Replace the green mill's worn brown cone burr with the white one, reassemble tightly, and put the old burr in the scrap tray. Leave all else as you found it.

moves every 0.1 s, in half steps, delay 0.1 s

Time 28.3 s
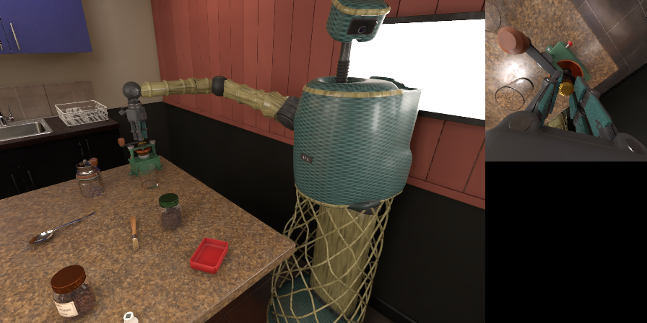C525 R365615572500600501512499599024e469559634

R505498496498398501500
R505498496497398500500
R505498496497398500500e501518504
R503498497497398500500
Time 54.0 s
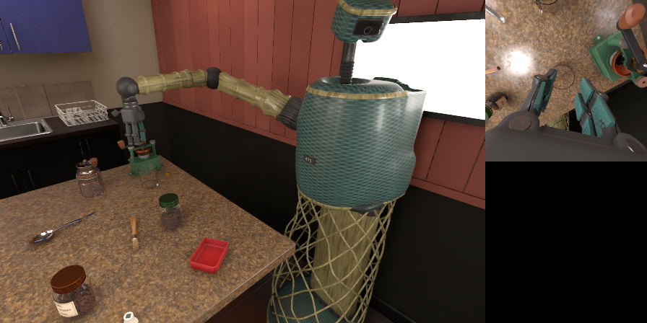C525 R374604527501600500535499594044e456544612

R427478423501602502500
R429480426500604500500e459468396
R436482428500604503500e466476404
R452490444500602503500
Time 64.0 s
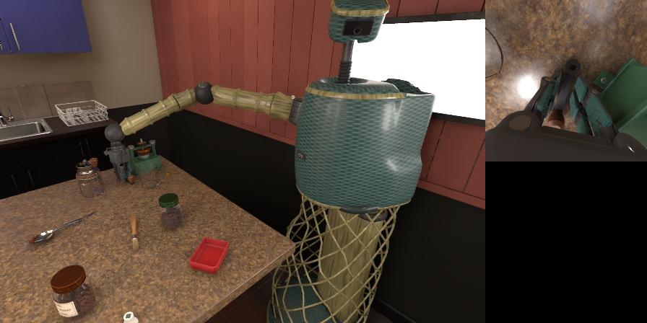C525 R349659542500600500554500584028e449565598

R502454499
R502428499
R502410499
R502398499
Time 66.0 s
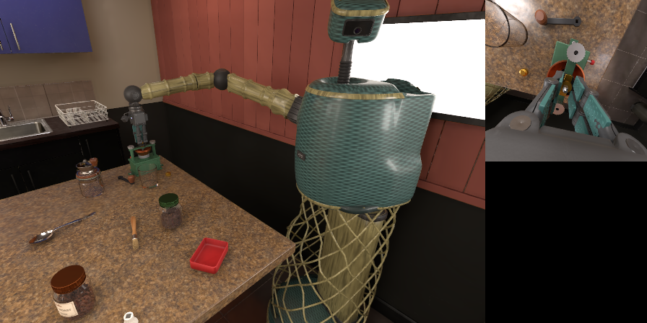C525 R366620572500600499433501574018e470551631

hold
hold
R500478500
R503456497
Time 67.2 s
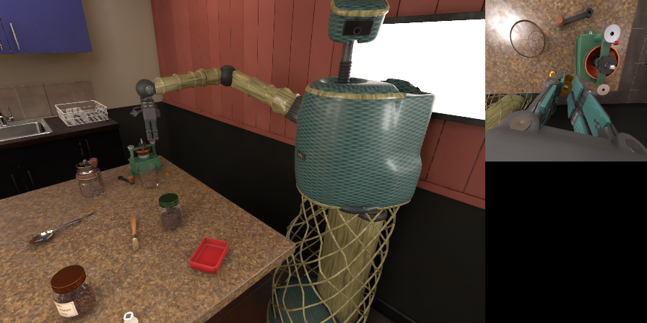C525 R390612558500600500472499596018e479547640

R585528446499568498500
R582538449499568498500e509506511
R570556456499568498500e502516509
R556574465499568498500
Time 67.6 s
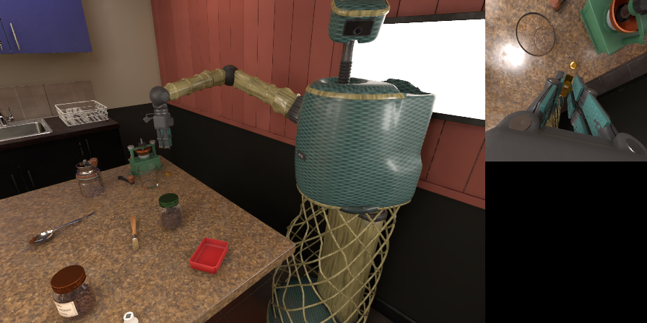C525 R408620547499600500521500598018e481548642

R536590478499568498500
R518598488499566498500
R506598495500554500500
R502592499500538500500
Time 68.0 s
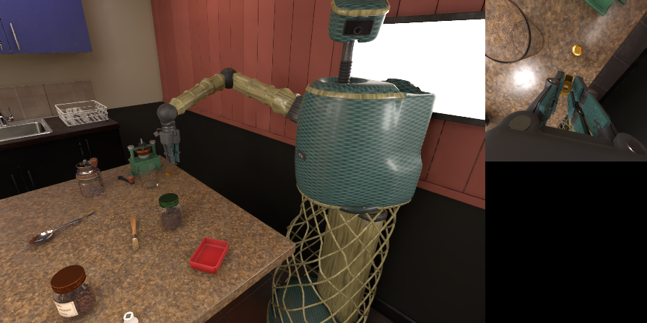C525 R413641544500600500563500578018e478552641

R502576499500520500500
R502558499
R503544500
R500534500
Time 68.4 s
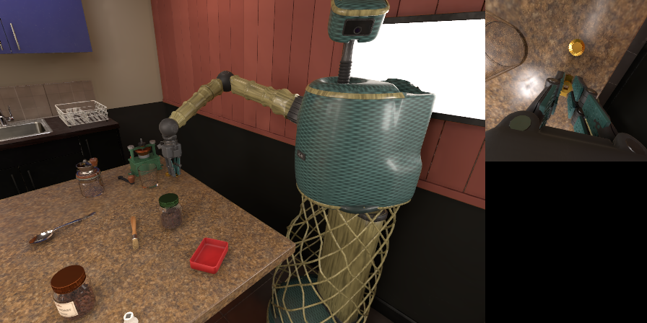C525 R413655544501600500570499572018e475556639

R500520500
hold
hold
R502500499500500500513
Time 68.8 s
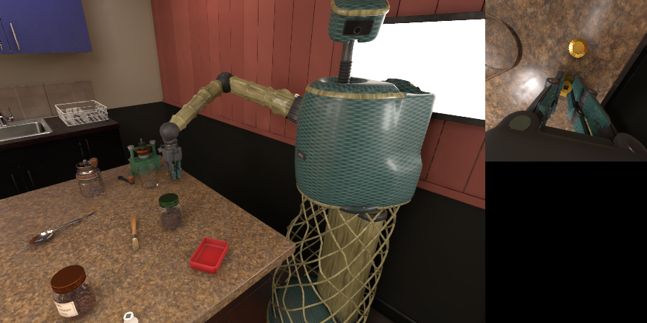C525 R413658544500600500570500572018e475556638

hold
hold
hold
R502494499
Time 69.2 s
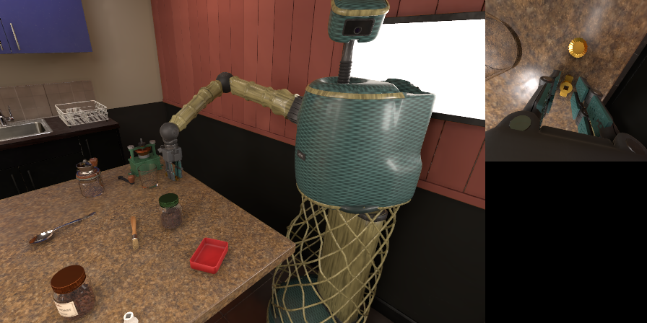C525 R413658544500600500570500572031e475556638

R502476499e506502508
R502456499500504500512
R502432499500520500500
R500412497500538500500
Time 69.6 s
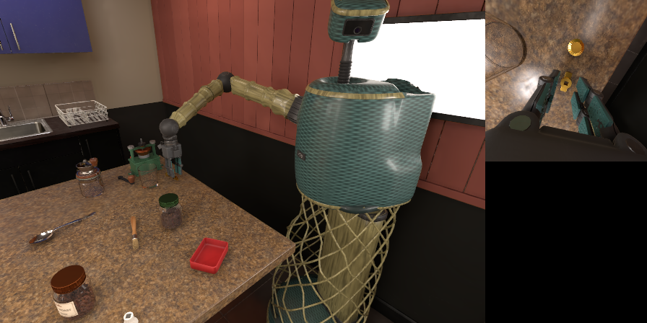C525 R413649544500600500574500567043e477555640

R500398497500546500500
R497394500500546500500
R485396510502546499500
R468404518502546499500
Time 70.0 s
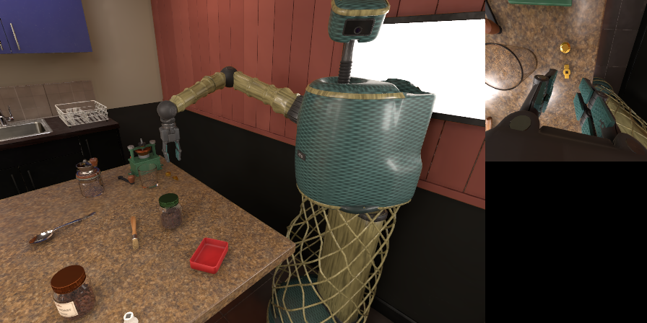C525 R411627545500600500592500538043e481547642

R446422531500546500500
R428444541500546500500e498486491
R417462550502548499500e489496486
R412476554502546499500e484494480
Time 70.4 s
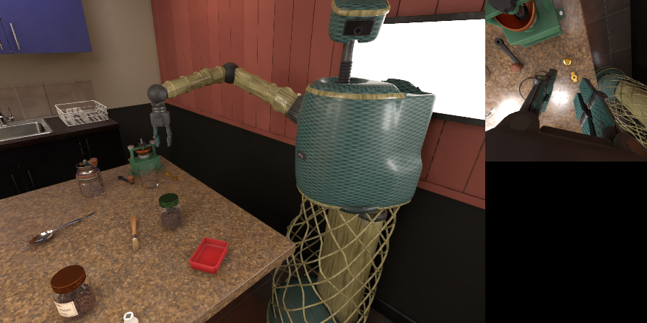C525 R397613554500600500600500504043e480544640

R408482555500546500500e481492477
R409482553501546502500
R411480552501546502500
R414484549501546502500
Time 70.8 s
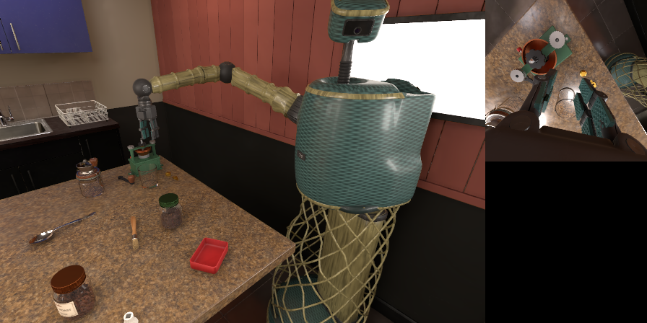C525 R377609565501600499595499470043e476542634

R429504542501548502500
R448522532501544502500
R473536517503526503500
R493540504
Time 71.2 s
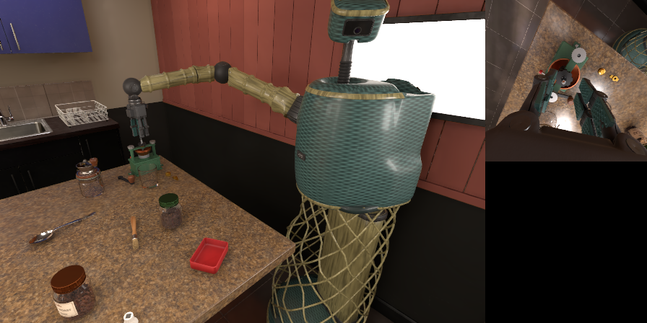C525 R365613573501600499582499443043e471543629

R503526497501500502500
R503508497
hold
hold
R502514499500512500500
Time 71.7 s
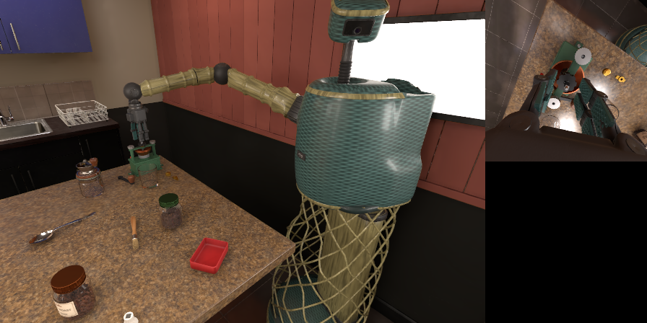C525 R365616573500600500582500443043e471544629

R500528497500522500500
R500530497500522500500
R500522497500516500500
R502510499500510500500
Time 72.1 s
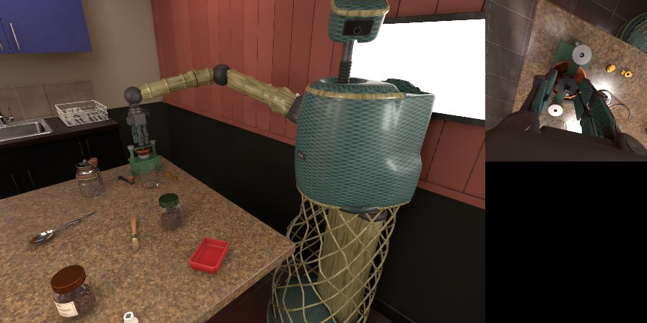C525 R365622572500600500573500432043e470545629

hold
hold
R502498499501500502460
R502498499501500502460
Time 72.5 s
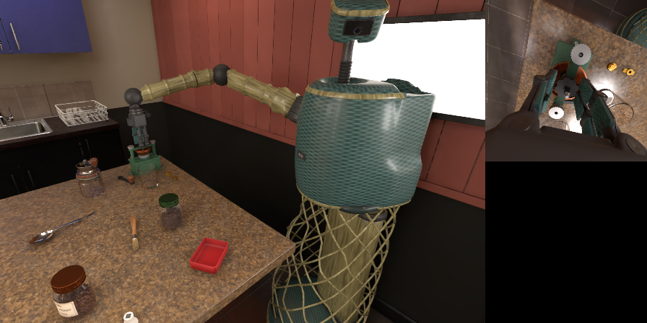C525 R365623572500600500572500430043e470545629

R502498499500500500460
R498498501500500500467
R498498501500492500500
R498498501500462500500
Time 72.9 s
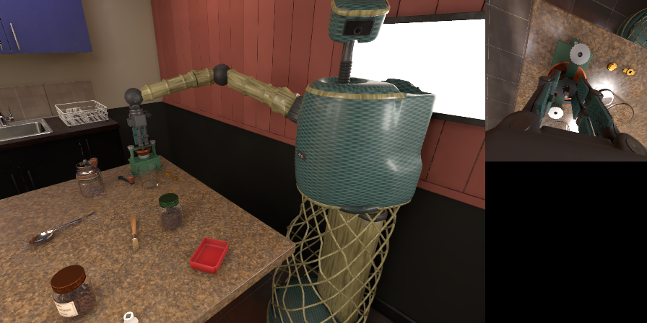C525 R366623572500600500573500432032e470545629

R500498500500426500500e498520507
R500498500500406500500
R500498500500400500500e498522507
R500498500500398500500
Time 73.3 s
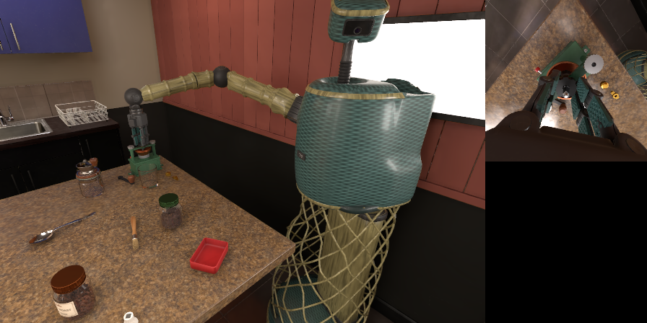C525 R366623572500600500599500487032e470549630

R500498500500396500500
R500498500500396500500
R500498500501398502500
R500498500501398502500
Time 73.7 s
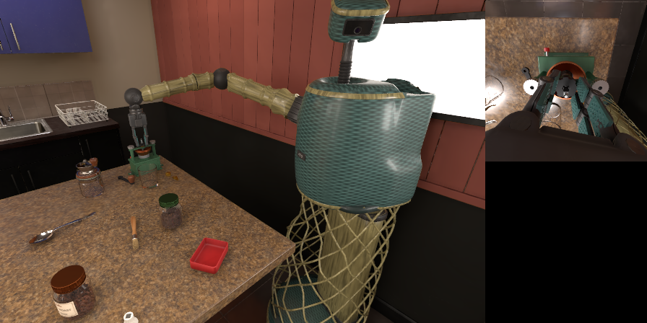C525 R366622572500600500580500560032e470551631

R500498500500398500500
R500498500500398500500e501514504
R500498500501398502500
R500498500500398500500
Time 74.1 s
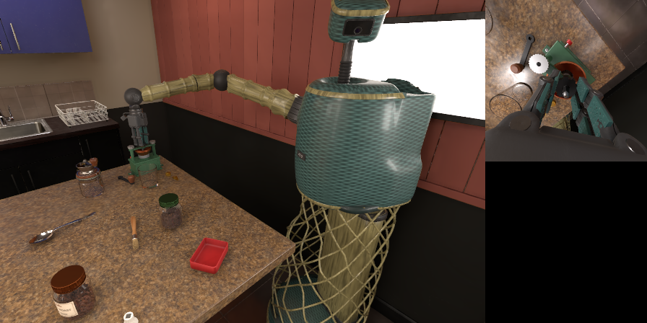C525 R366622572500600500517500599032e470553632

R500498500500398500500
R500498500500398503500
R500498500498398501500
R501498502500398500500
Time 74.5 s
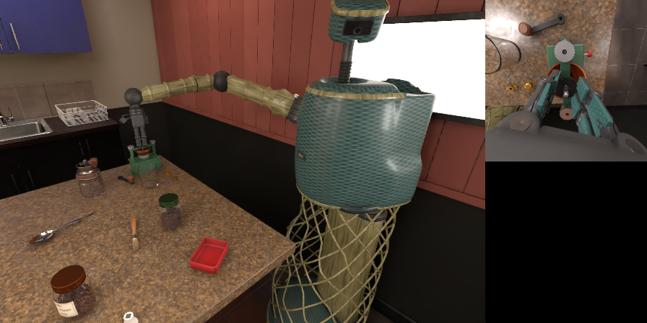C525 R366622572500600500444500583032e470554632

R501498502500398500500
R501498502500398500500e501512504
R501498502500398500500
R501498502500398500500
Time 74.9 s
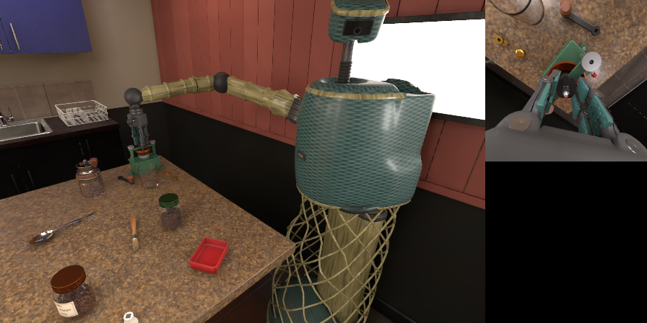C525 R366622572500600500402500521032e470556632

R501498502498398501500
R501498502500398500500
R501498502500398500500
R501498502500398500500
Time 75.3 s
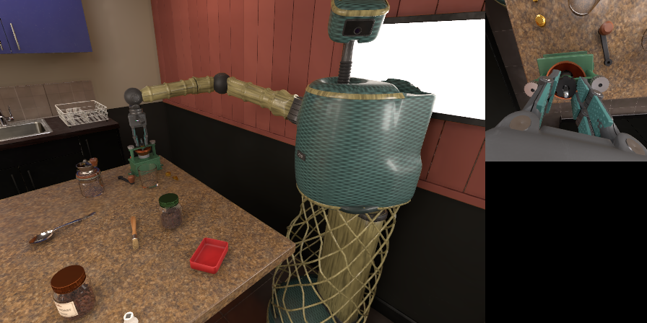C525 R366622572500600500415500448032e470557633

R501498502500398500500
R501498502500398500500e500512503
R501498502500398500500
R501498502500400500500
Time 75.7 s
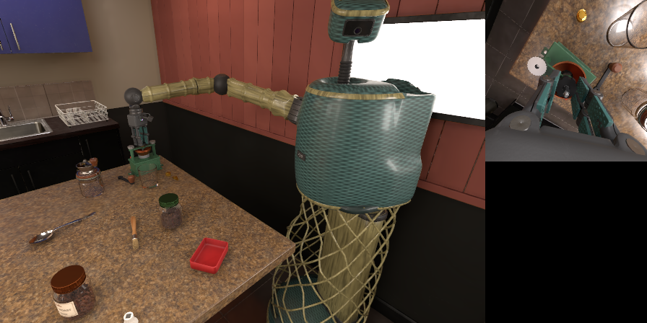C525 R366622572500600500474500403032e470559633

R500498503500400500500
R500498503500416500500
R498498501500456500500
hold
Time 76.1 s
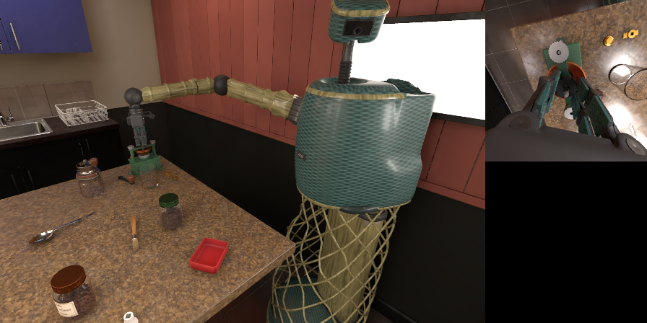C525 R366622572500600500530500405032e470559633

hold
R500498500500498500510
R500498500500500500506
R502500499500514500500
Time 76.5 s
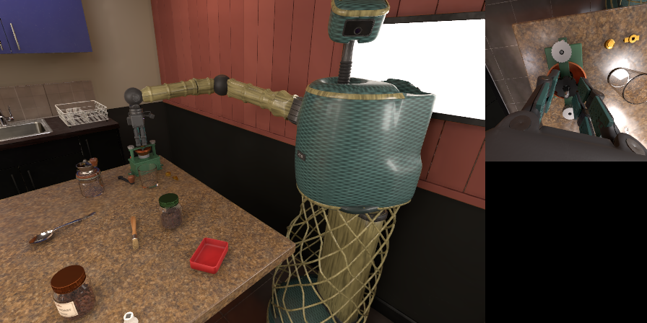C525 R365622572500600500531500405040e470559633

R503500497500532500500
R503498497500562500500
R502498499500588500500
R502498499500600500500e500500500
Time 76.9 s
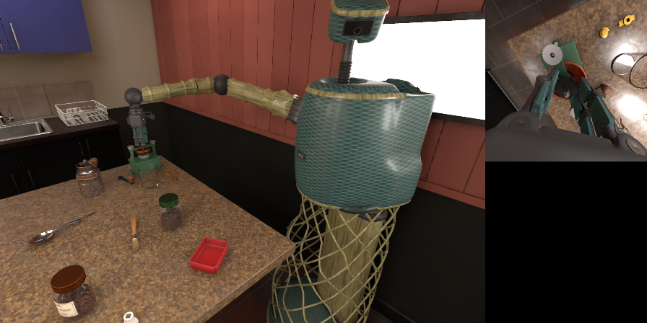C525 R366622572500600500489500401038e470558633

R500498497500602500500
R502498499500602500500
R503498497500602500500
R503498497500602500500
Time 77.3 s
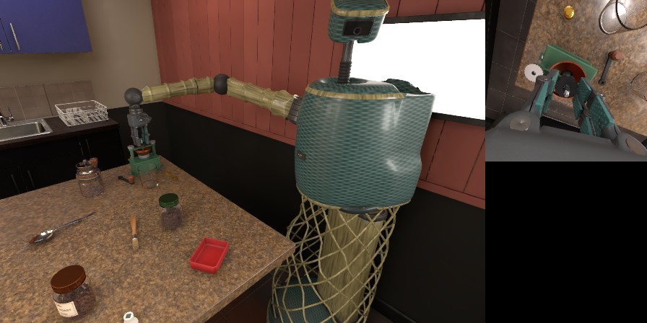C525 R366622572500600500423500436038e470558633

R502498499500602500500
R500498497500602500500
R502498499500602500500e501500502
R502498499500602500500
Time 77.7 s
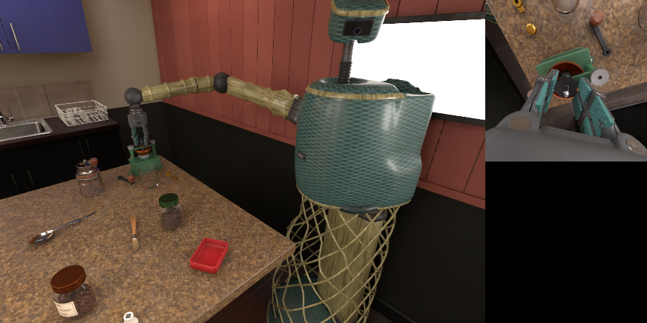C525 R366622572500600500400500507038e470556633

R502500499500602500500
R500498497500602500500
R500498497500602500500
R502498499500602500500
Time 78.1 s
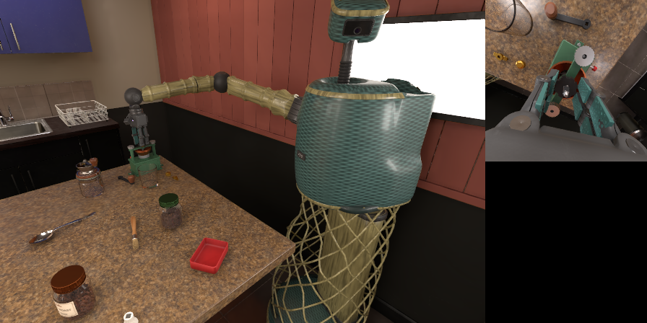C525 R365622572500600500432500574038e470555632

R502500499500602500500e502474493
R502498496500604500500e502440480
R502496496500584500462e501434476
R500494497500544500500
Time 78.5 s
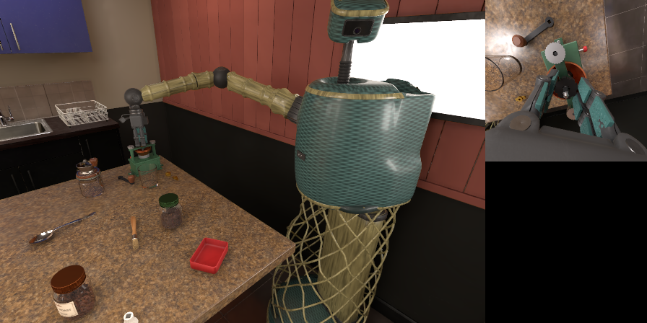C525 R365622572500600500497500600034e470545629

R502498499500506500500
R502498499500480500500
R502498499500452500500
R503498497500422500500e498520507
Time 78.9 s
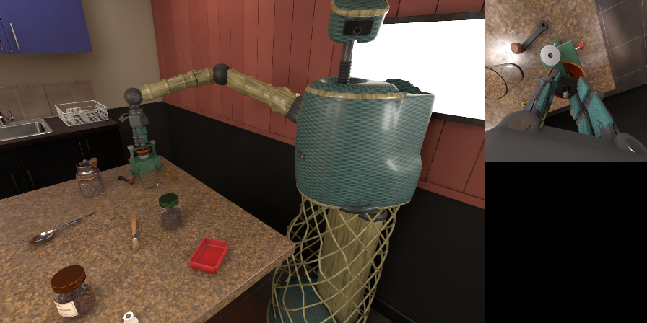C525 R365622572500600500486500599033e470545629

R503498497500404500500
R502498499500400500500
R502498499500398500500
R502498499500398500500
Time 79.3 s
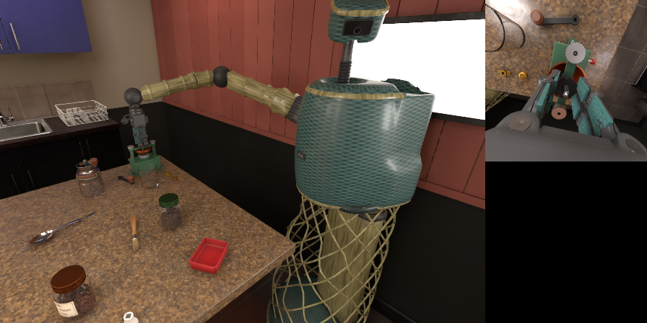C525 R365622572500600500423500564033e470548630

R502498499500398500500
R503498500498398501500
R503498500498398501500
R503498500500398500500
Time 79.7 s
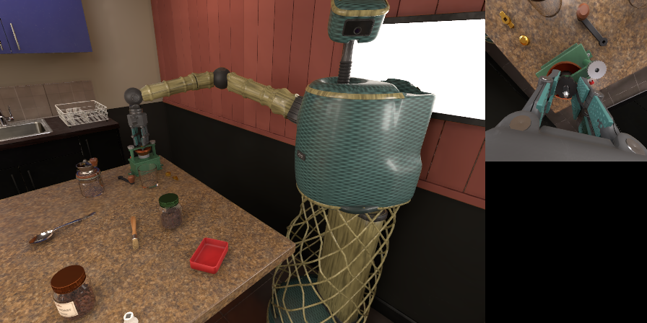C525 R366622572500600500400500493033e470550631

R502498499501398502500
R502498499501398502500
R500498500500398500500
R500498500500398500500
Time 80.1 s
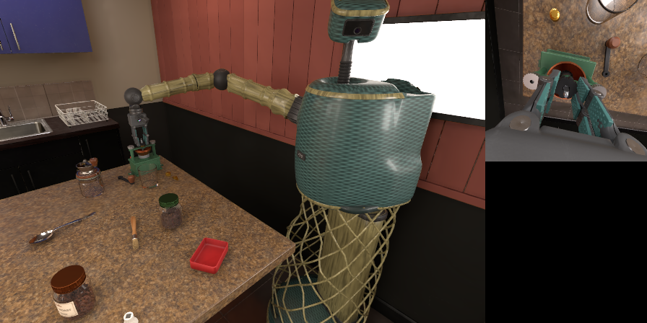C525 R366622572501600500432500426033e470552631

R500498500500398503500
R500498500498396501500
R500498500500398500500e501522507
R500498500498404501500
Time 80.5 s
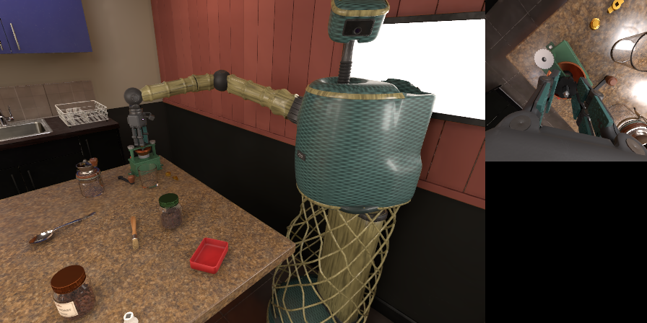C525 R366622572501600501502500400033e470555632

R500498500498436501500
hold
R500498500498496501500
hold
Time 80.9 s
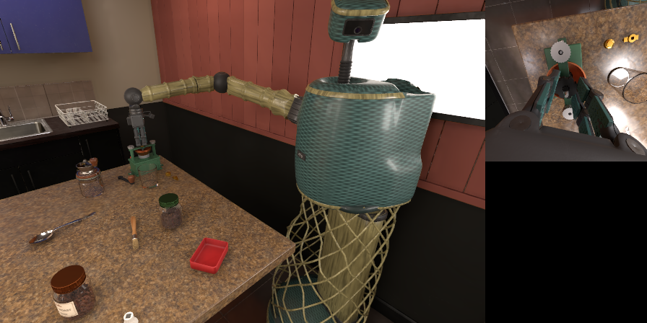C525 R366622572500600500531500405033e470556632

R500498500498500501510
R500498500498500501505
R502498499
R503498497500512500500
